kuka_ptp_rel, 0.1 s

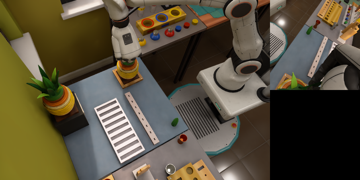R joints 26 25 73 -22 113 -154, 564 -222 248, -4 -33 -94, -2 94 -33, 0, tips 22 52 177, 24 71 178, 9 64 89, -15 61 79, -31 60 72. Torso joints 461. Base. Camera 793 313 982, -22 -43 -88, -92 39 4

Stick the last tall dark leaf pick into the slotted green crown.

PTP_REL {A1 0.19, A2 -0.56, A3 0.85, A4 0.81, A5 -1.04, A6 0.09}
